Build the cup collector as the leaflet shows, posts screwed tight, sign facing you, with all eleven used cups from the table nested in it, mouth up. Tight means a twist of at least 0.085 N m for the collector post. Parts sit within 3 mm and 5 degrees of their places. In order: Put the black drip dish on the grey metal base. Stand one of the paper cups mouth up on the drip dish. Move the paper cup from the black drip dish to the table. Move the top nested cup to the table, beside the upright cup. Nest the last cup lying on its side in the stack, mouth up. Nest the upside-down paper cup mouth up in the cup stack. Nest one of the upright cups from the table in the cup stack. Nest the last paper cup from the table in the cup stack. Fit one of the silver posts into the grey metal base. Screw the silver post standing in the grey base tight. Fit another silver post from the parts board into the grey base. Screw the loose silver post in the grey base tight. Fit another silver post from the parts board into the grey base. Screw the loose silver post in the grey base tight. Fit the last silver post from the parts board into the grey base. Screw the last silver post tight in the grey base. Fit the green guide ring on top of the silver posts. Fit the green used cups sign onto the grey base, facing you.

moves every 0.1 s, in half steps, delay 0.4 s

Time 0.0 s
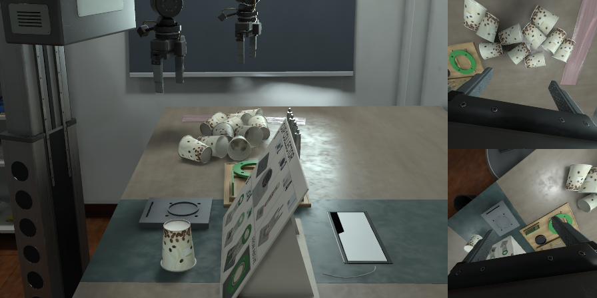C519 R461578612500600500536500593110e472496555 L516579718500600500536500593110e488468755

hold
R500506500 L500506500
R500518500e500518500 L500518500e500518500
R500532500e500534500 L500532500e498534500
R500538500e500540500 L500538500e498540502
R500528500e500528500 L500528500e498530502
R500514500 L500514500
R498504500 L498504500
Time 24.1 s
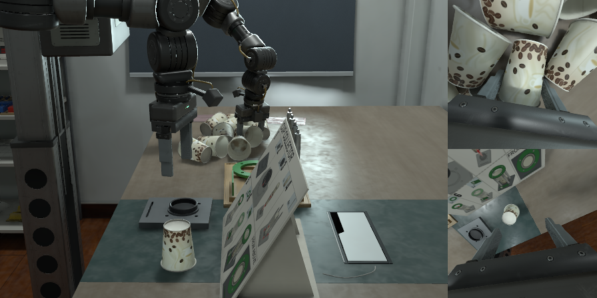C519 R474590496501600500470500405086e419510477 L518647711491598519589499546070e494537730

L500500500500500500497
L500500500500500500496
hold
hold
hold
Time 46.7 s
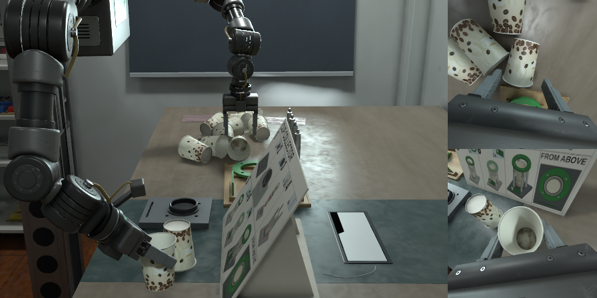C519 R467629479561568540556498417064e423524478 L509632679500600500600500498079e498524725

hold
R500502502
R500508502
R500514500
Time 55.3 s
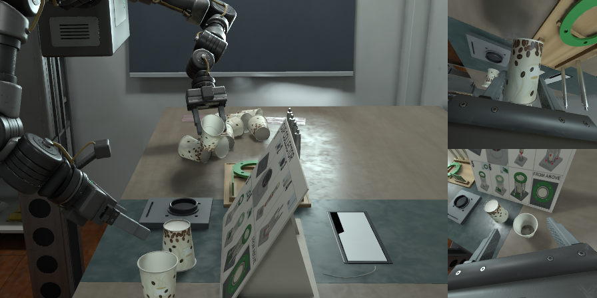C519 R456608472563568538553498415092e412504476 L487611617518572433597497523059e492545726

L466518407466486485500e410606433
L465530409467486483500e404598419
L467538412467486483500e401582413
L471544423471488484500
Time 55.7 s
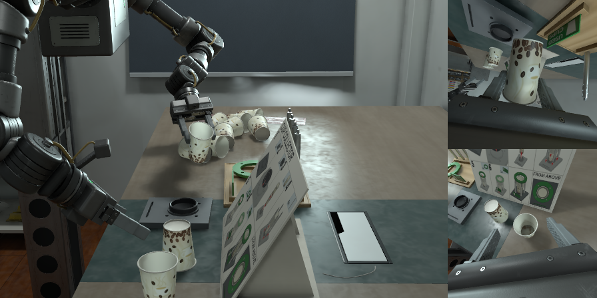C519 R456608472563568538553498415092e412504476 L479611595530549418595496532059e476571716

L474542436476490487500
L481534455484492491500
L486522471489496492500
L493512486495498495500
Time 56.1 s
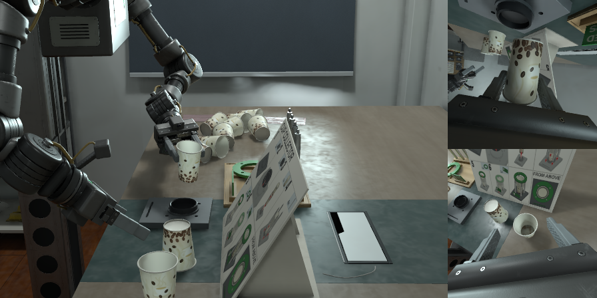C519 R456608472563568538553498415092e412504476 L474617579540530413591495541059e463585703

hold
hold
hold
L500502500
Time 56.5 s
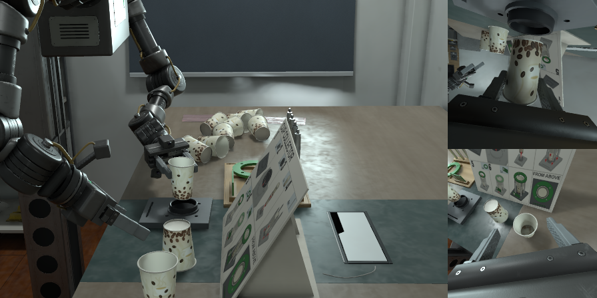C519 R456608472563567538553498415092e412504476 L471622571546518413589494546059e449592691

L500508498
L500516498498502500500
L500522498
L500524498
L500522500
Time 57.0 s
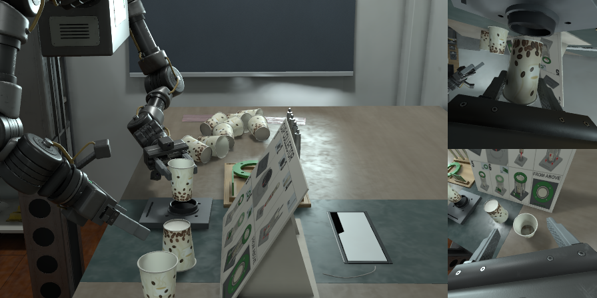C519 R456608472563567538553498415092e412504476 L470623571546517413589494546059e448592690

L500518500
L500512500500500500529
hold
hold
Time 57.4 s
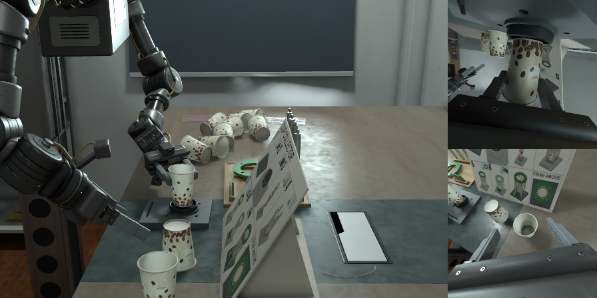C519 R456608472563567538553498415092e412504476 L471627570545516412589494545059e447593688

hold
hold
hold
L496490507
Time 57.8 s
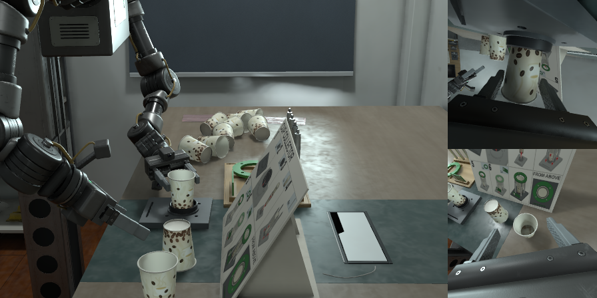C519 R456608472563567538553498415092e412504476 L471630570545516412589494545076e445593688

L493476515e516496520
L489456526e523494535
L486442538e527492548
L487438554504502503500
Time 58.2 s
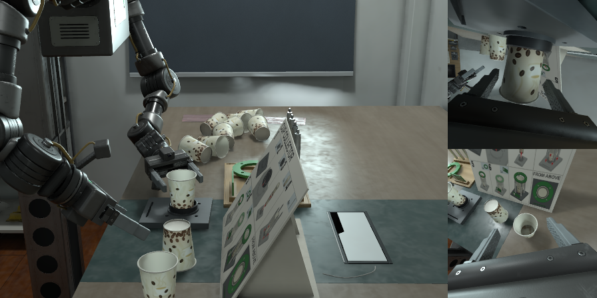C519 R456608472563567538553498415092e412504476 L471629570545516412589494545088e445593688

L492444568509504506497
L503462584514506509500
L515482599518508510500e555460601
L521498608522508511500e560444604
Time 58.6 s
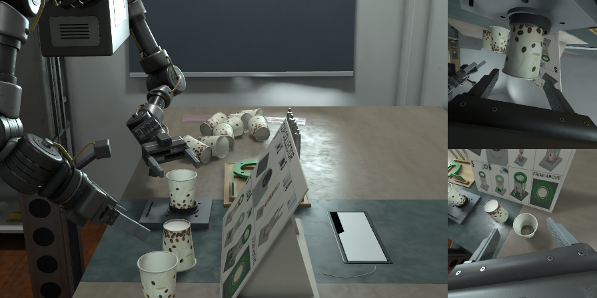C519 R456608472563567538553498415092e412504476 L468620576545517413589494545088e449592694

L526504613524510513497e562432607
L526506611526510513500e558422604
L528508614528510512500e557412599
L525508615528510512500e553402590
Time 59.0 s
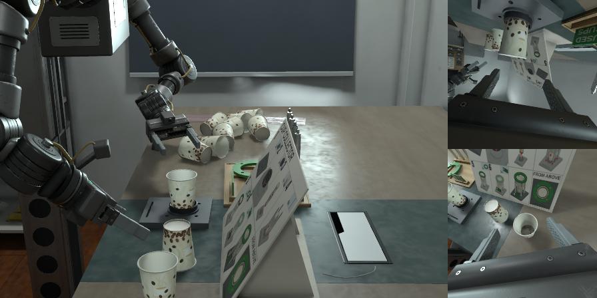C519 R456608472563567538553498415092e412504476 L469614594540529413591495541085e458587712

L527510618528510512500e548394585
L527510618528510512500e539392577
L527510618528510512497e531392570
L527510618529508510500e522396562
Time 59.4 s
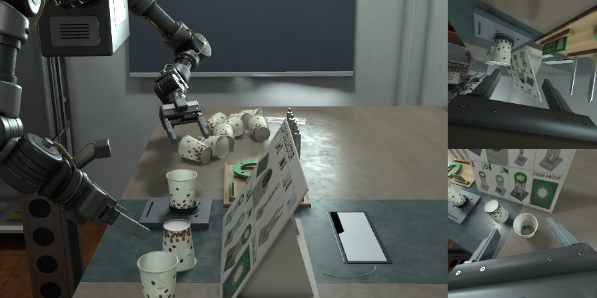C519 R456608472563567538553498415092e412504476 L474615617532548418594496534082e469573733

L527512618529508510500e515400554
L527512618529510510500e508406549
L527512618531510510500e494424548
L528514622531508508500e485436546
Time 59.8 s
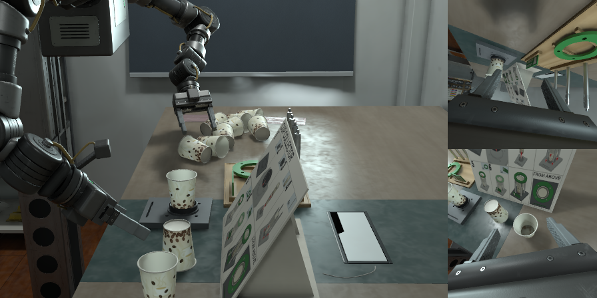C519 R456608472563567538553498415092e412504476 L479616640522564427596497527079e477552749

L528514622531508508500e484442540
L526516622531508508500e487444532
L529516620529508506500e484456527
L529516620529508506500e480468527
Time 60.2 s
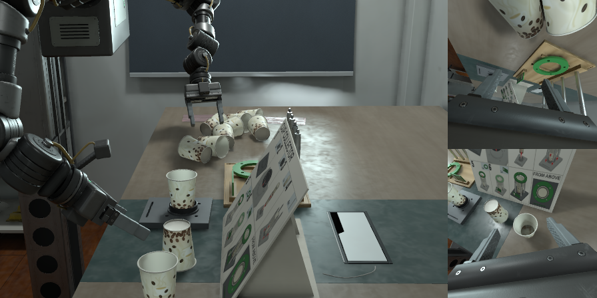C519 R456608472563567538553498415092e412504476 L485618666513580442598498520079e476531763

L529518620531508506500
L527520616529508506500
L525526607528508504500e490496510
L520534584522506502500e493510505
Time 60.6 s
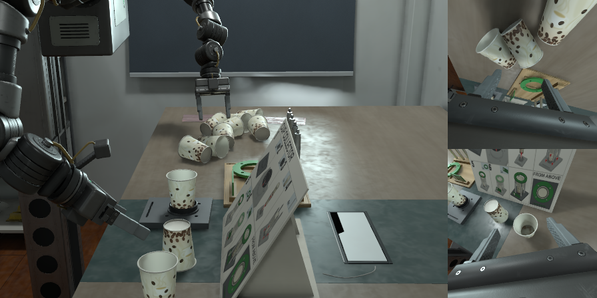C519 R456608472563567538553498415092e412504476 L490621690507591458599499514079e472522769

L514538560516504501500e498518498
L510536533510502502500
L503530513506500501500
L502516502
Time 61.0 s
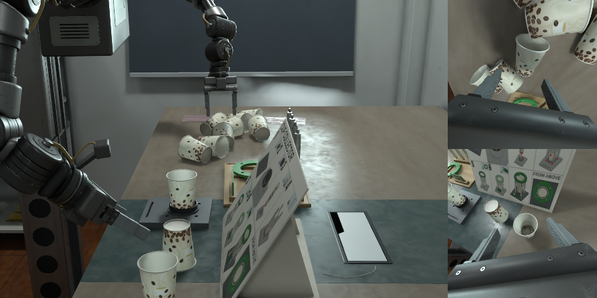C519 R456608472563567538553498415092e412504476 L494625709503596473600500509079e471520772

hold
hold
hold
L500506498
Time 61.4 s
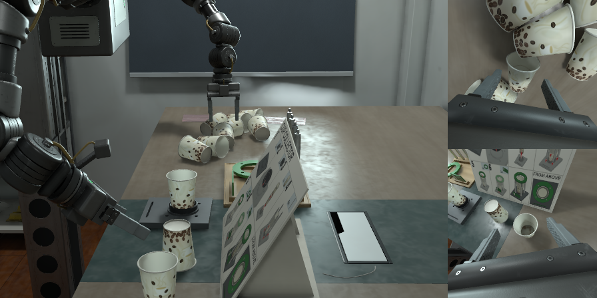C519 R456608472563568538553498415092e412504476 L496632715501598479600500508079e471523771

L499516496500498500500
L499528494500496500500
L500536492500494500500
L498544489
L498546489500496500497
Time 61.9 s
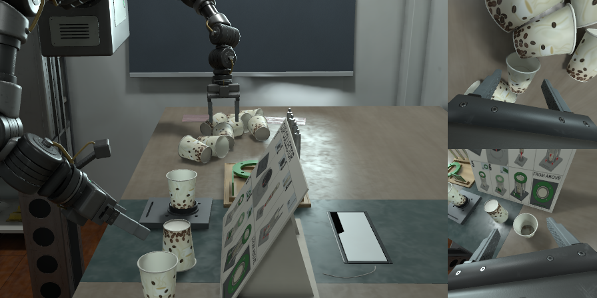C519 R456608472563567538553498415092e412504476 L496633715502598479600500508079e471524770

L500542490500498500496
L501532494
L501520496500500498497
L500512498
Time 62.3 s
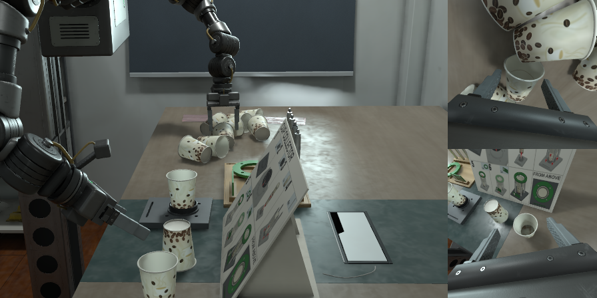C519 R456608472563568538553498415092e412504476 L496642713502598479599500512079e472531767

hold
hold
hold
L500500500500500500497
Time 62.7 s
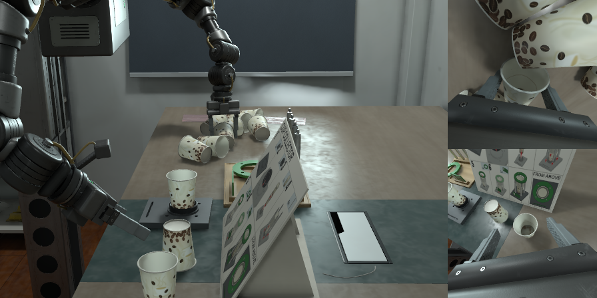C519 R456608472563568538553498415092e412504476 L496647712503598480599500512072e473535765

L500500500500500500496
hold
hold
hold
L498500500500500500497
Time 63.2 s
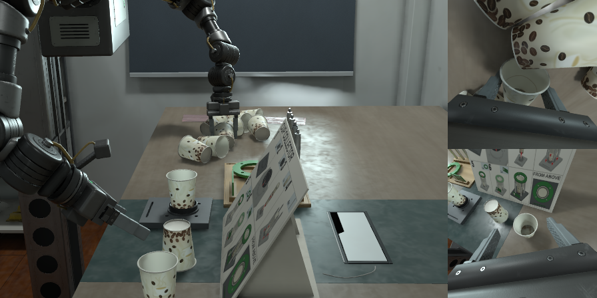C519 R456608472563568538553498415092e412504476 L496647712503598480599500512069e473535765

L500500500500500500496
hold
hold
hold
L500492500
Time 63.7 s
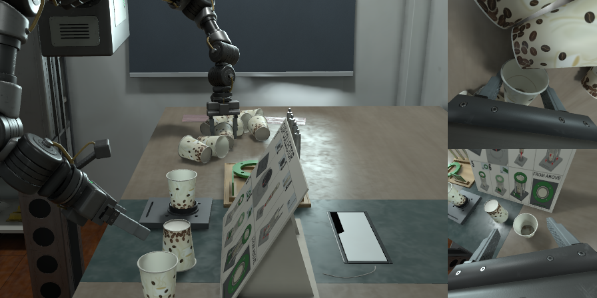C519 R456608472563567538553498415092e412504476 L496647712503598480599500512066e473535765

L500482500500500500497
L500466500500500500496e502474509
L500454500500500500509e502464513
L498446500500500500497
L498448502
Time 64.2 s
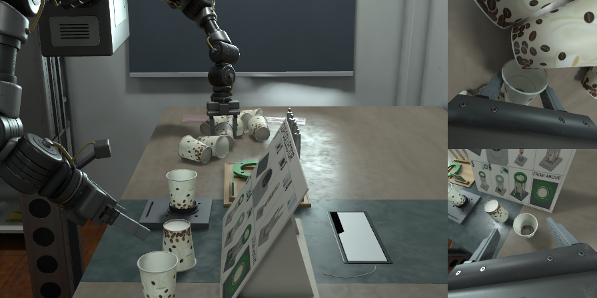C519 R456608472563568538553498415092e412504476 L496646712503598480599500512064e473534765

L500460500
L500474500500500502496
L500488500500500502509
L500496500500500500497
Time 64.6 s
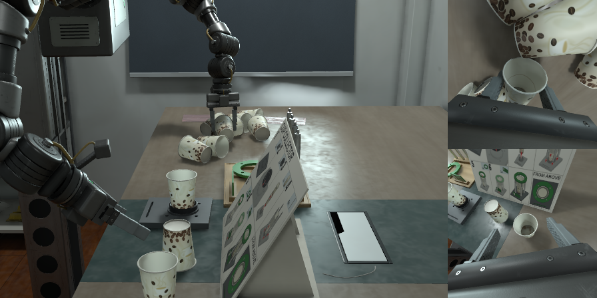C519 R456608472563567538553498415092e412504476 L496638712503598480599499512063e473528767

hold
L500500500
L500500500500500500496
L500500500500500500509
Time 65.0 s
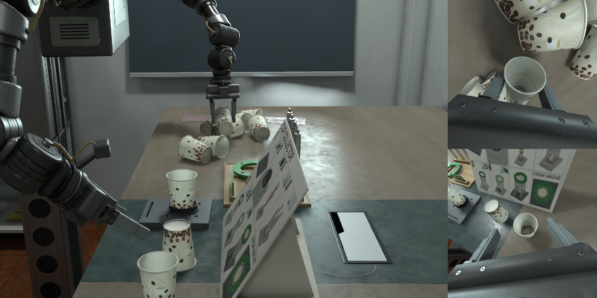C519 R456608472563567538553498415092e412504476 L496632712502598480599500512059e472525769

L500500500500500500497
L500500500500500500496
L500500500500500500509
hold
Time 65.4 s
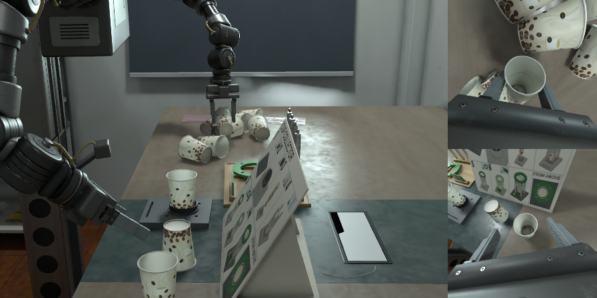C519 R456608472563567538553498415092e412504476 L496632712503598480599500512058e472525769

L500498500500500500497
L501496494500504500500
L501490486500510500500
L502482472502518500509
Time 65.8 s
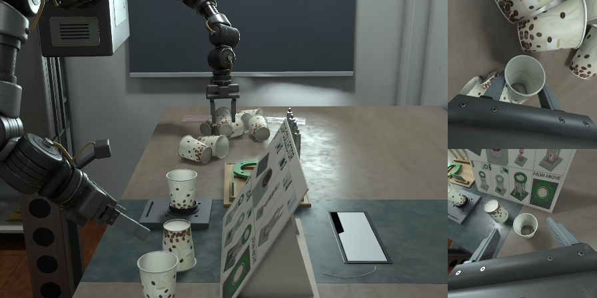C519 R456608472563567538553498415092e412504476 L496632712503598480599500512057e472525769

L503474458506526501497
L503466445506532499500
L504462440508536500500e555470442
L503462437508538500500e557468432
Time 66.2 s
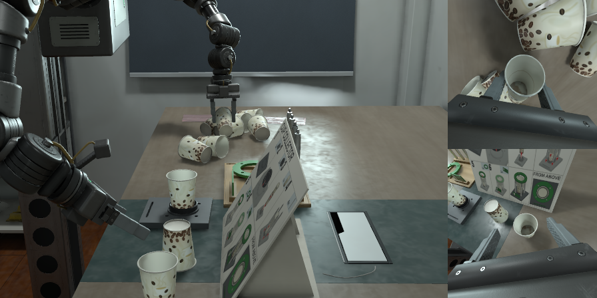C519 R456607472563568538553498415092e412504476 L496631710502598480600500508056e474524767

L503462437508540500500e556466426
L503464435509540498496e550472426
L505466438511538496509e546474424
L505466438511538496500e543472417
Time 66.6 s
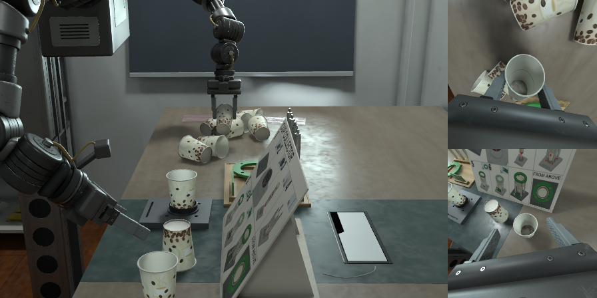C519 R456608472563568538553498415092e412504476 L497625701498599484599500488056e482520760

L505470438509538496497e540468414
L503472437509540494500e534470415
L502472439509538494500
L503472437510538492509
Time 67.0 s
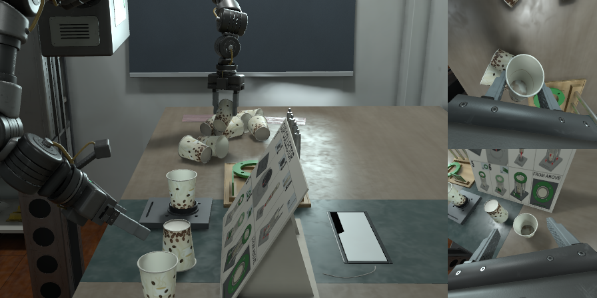C519 R456607472563568538553498415092e412504476 L497617688496600491592500462054e492514745

L502478439510538492497
L503478437508538489496
L503480437508536489509
L502482439508536489509
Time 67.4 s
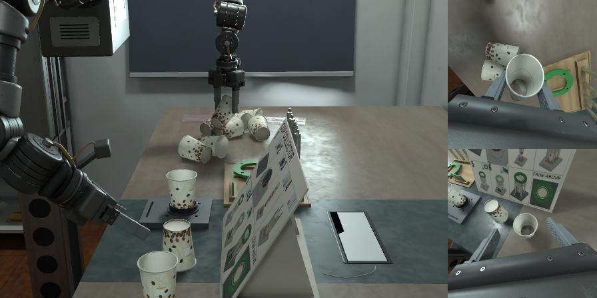C519 R456607472563568538553498415092e412504476 L498610673499600499576500435054e501507723

L500484439507538487500
L498486440507538487500
L498486440505536487500e494480419
L498488438505536485500
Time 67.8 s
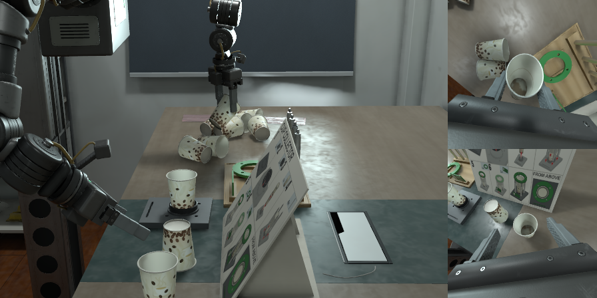C519 R456608472563568538553498415092e412504476 L499607662506600504559500419053e503504710

L496490438503536484500
L494492438503538484500
L496494440501536484500
L494496440502536482500
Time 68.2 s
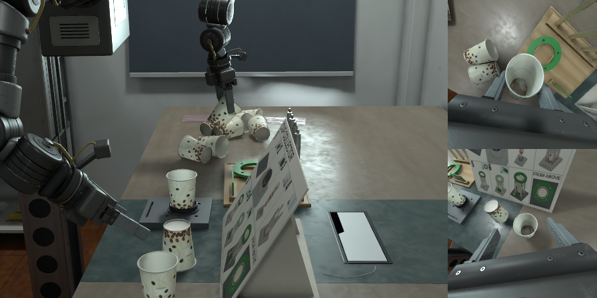C519 R456608472563568538553498415092e412504476 L499604650516599506536500407054e502501693

L492496439500536482500
L488496436499536484500
L488498438497536483500e485514454
L486498438495536483500e489528463
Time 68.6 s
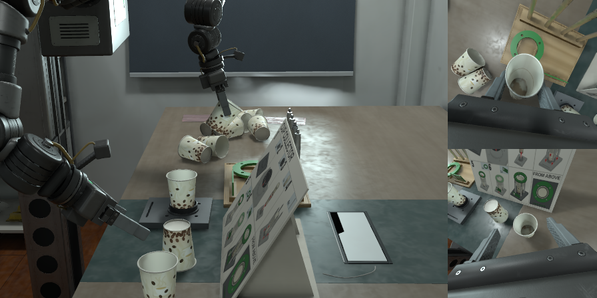C519 R456608472563568538553498415092e412504476 L498602636530596502508500400054e499499676

L484498438496536481500e486528467
L484498440494536480500e485516464
L482498439491534482500e491524474
L478496438491534482500e494546489
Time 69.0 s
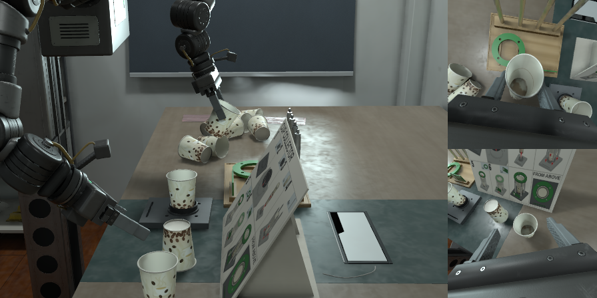C519 R456608472563567538553498415092e412504476 L496602623540591493482500402054e496502666

L476500438489534482500e498560498
L476498438488534481500e498554500
L474500438488534481500e498552502
L468500436485534483500e501558515
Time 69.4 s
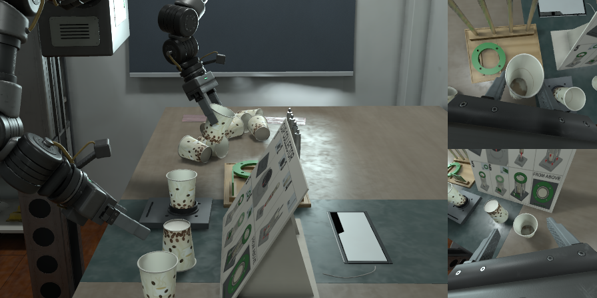C519 R456608472563568538553498415092e412504476 L492601610548585478459500409054e494508661

L466502436483534482500e504570531
L464504437481534484500e506564542
L464506437481532484500e504542531
L461506439481528484500e504506503
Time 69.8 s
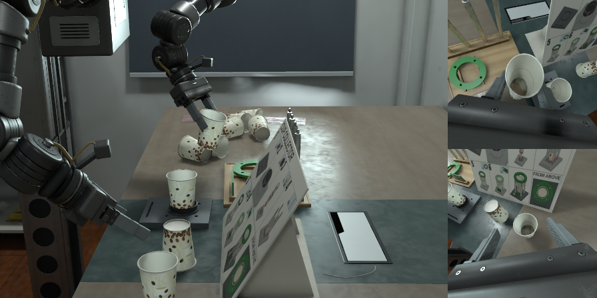C519 R456608472563568538553498415092e412504476 L487601597551576460438500422054e493519661

L461506439478526485500e493484476
L461508441478526487500e489496473
L465508444480524490500e486534489
L472506458481518492500e484550499
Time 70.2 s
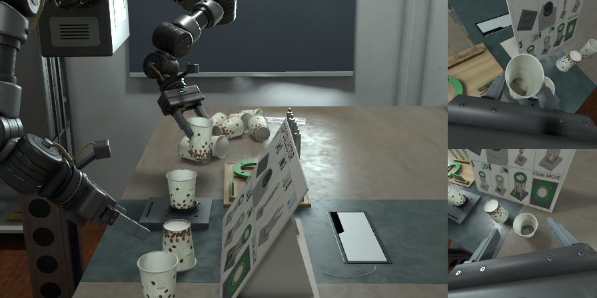C519 R456607472563568538553498415092e412504476 L480602584548564441422500437054e493529665

L481502474485512493500e486542499
L491500486e491522496
Le496510499
L498500498498502500500
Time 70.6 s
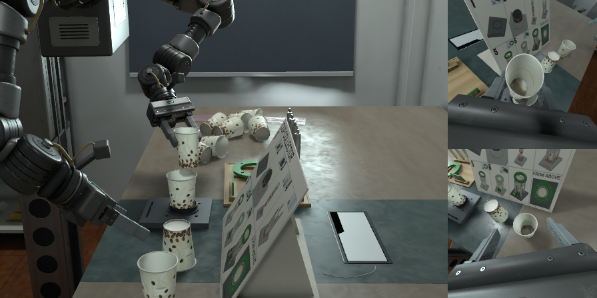C519 R456608471563567538553498415092e412504476 L472604572542552426413500450054e491534663

hold
hold
hold
hold
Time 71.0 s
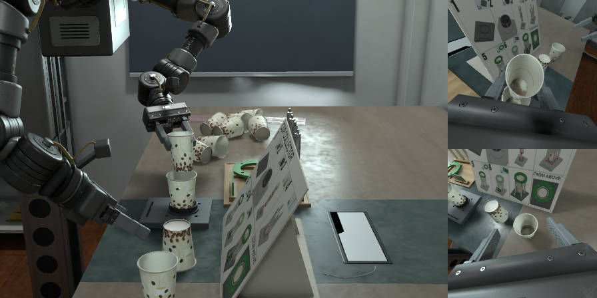C519 R456607472563568538553498415092e412504476 L471604570541547422411500454054e489537662

L498498500504500501500e503514517
L498500500507500504500e504526529
L496504501513500507500e502538539
L497510505515500507500e496544538
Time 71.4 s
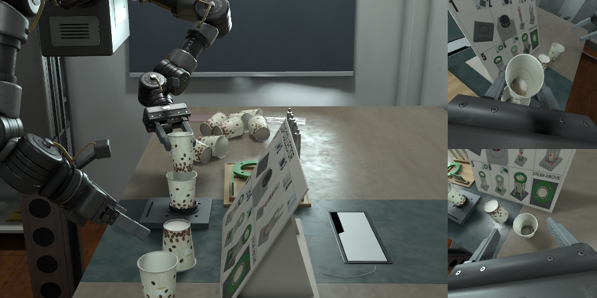C519 R456608472563568538553498415092e412504476 L471605570540546421411500454054e489537662

L499522506515500507500e489554534
L499536504513500505500e482560529
L500548502e478556518
L500552502e475550511
